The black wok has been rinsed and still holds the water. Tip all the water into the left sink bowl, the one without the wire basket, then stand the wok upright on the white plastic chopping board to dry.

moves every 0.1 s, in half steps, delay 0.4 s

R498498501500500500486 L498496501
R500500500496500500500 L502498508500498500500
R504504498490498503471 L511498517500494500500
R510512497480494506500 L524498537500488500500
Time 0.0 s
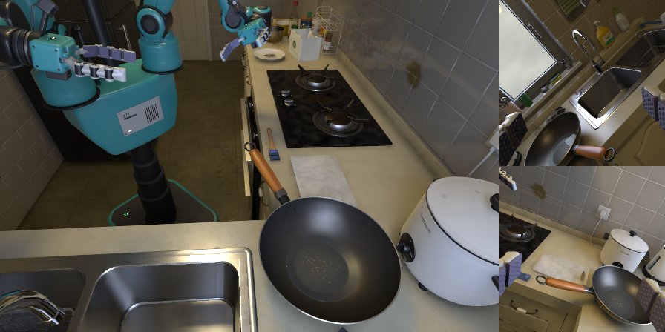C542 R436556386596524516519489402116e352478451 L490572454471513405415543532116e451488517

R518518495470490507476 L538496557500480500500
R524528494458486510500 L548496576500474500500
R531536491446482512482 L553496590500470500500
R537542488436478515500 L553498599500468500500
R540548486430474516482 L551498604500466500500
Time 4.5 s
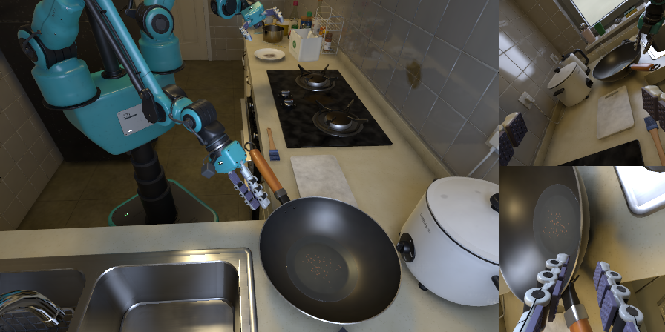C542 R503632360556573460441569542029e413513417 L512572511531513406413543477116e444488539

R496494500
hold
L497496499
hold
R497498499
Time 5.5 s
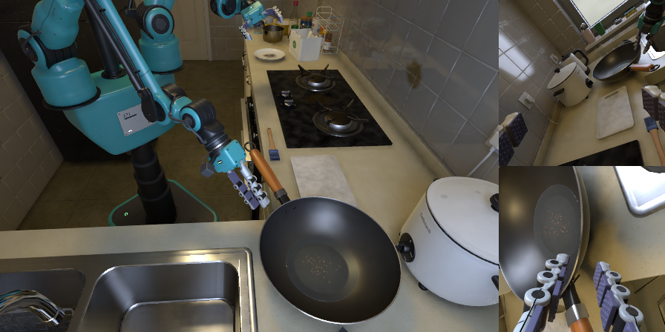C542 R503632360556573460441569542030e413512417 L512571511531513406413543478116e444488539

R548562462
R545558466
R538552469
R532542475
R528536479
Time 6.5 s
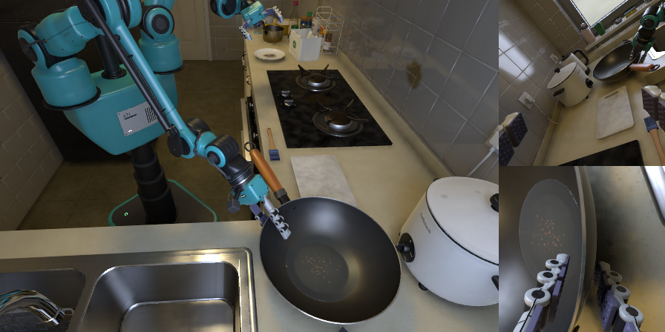C542 R518651349556573460440569542030e423533409 L512571511531513406413543477116e444487539

R497496499500500500470
hold
hold
hold
hold
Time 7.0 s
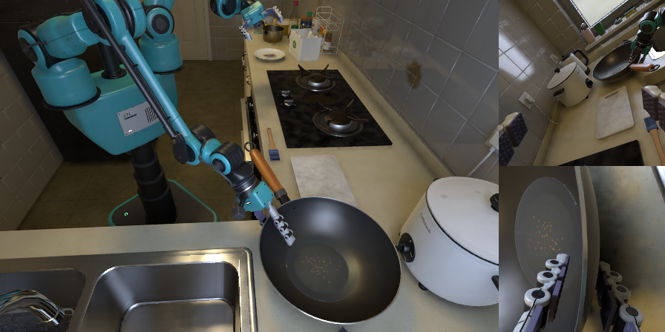C542 R520654348556573460440569542029e424538408 L512571511531513406413543477116e444487539

hold
hold
hold
hold
hold
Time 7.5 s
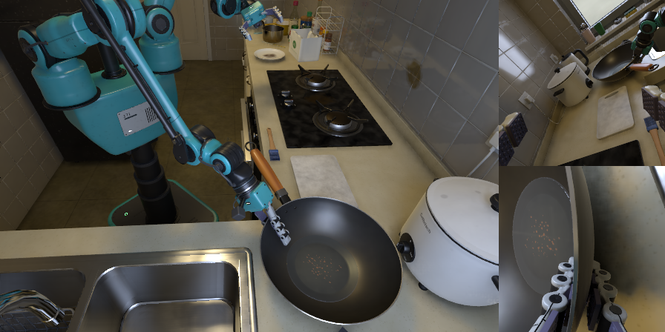C542 R520654348555573461440568542007e424538408 L512571511531513406412543478116e444488539

hold
R498490501496500493500
R498486501495500489500
R498484501493500486500
R498480501490500485500
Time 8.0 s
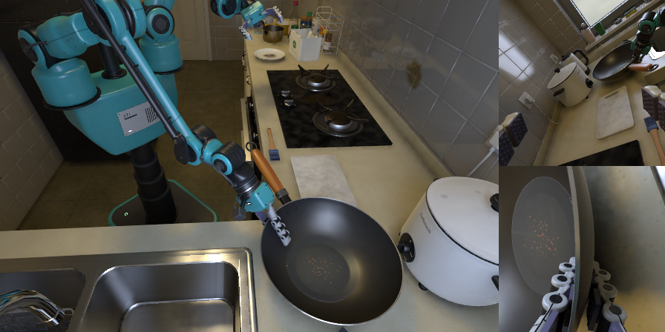C542 R520654347555574461439567542007e424538408 L512571511531513406412543477116e444487539

R496474500488500481500
R496466500487500480500
R496452500488500481500
R496440502491500482500
R495428503492500484500
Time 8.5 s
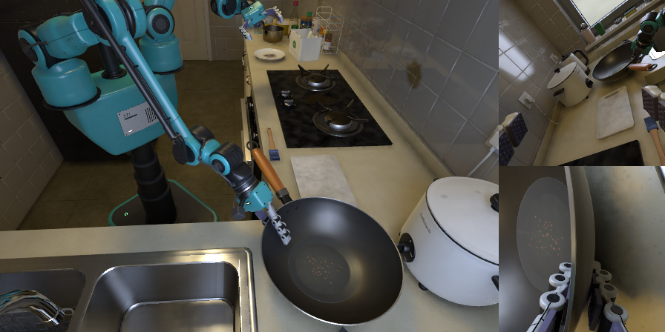C542 R520653347558570459442571540010e424538408 L512571511531513406412543478116e444487539

R495432503
R495440503
R496454502
hold
R496480502
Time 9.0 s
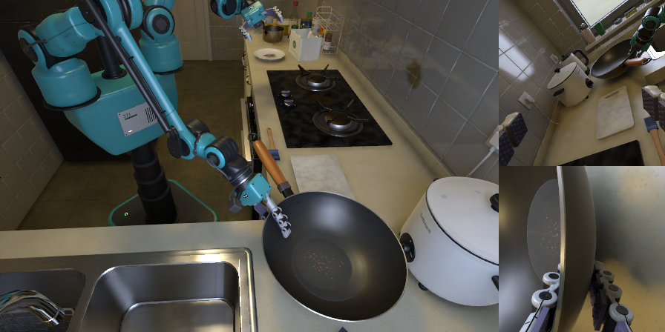C542 R520645347562565456447576536017e423533409 L512571511531513406412543478116e444487539

hold
hold
R489488505495504491500
R484488513495508487500
R478486523495514487500
